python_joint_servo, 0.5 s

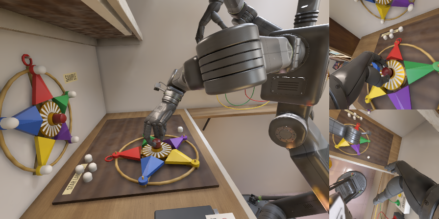R joints 125 -10 -70 76 -72 104 -119, 270 155 1271, -33 -24 -91, 78 48 -40, 96, tips 15 -12 123, 21 106 124, 4 106 125, -13 107 122, -28 104 102. L joints 87 95 -103 129 49 -99 126, 276 502 931, 0 1 -100, -2 -100 -1, 22, tips 15 -28 124, 24 -65 125, 6 -65 125, -10 -40 59, -21 -39 54. Torso joints 322. Base. Camera -117 823 1211, 69 -65 -31, -69 -72 -4
right.servo_j([2.185, -0.171, -1.225, 1.324, -1.256, 1.812, -2.084])
right.gripper.move(0.096)
right.move_thumb(0.015, -0.012, 0.123)
right.move_index(0.021, 0.106, 0.124)
right.move_middle(0.004, 0.106, 0.125)
right.move_ring(-0.013, 0.107, 0.122)
right.move_little(-0.028, 0.104, 0.102)
left.servo_j([1.523, 1.649, -1.793, 2.258, 0.857, -1.732, 2.198])
left.gripper.move(0.022)
left.move_thumb(0.015, -0.028, 0.124)
left.move_index(0.024, -0.065, 0.125)
left.move_middle(0.006, -0.065, 0.125)
left.move_ring(-0.010, -0.040, 0.059)
left.move_little(-0.021, -0.039, 0.054)
torso.move(0.322)
base.move(0.000, 0.000, 0.000)

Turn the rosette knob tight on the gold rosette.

right.servo_j([2.186, -0.174, -1.225, 1.321, -1.257, 1.813, -2.085])
left.servo_j([1.481, 1.774, -1.785, 2.322, 0.730, -1.508, 1.904])
left.gripper.move(0.007)
left.move_thumb(0.017, -0.048, 0.117)
left.move_index(0.022, -0.055, 0.122)
left.move_middle(0.005, -0.056, 0.121)
left.move_ring(-0.010, -0.041, 0.057)
left.move_little(-0.021, -0.041, 0.051)
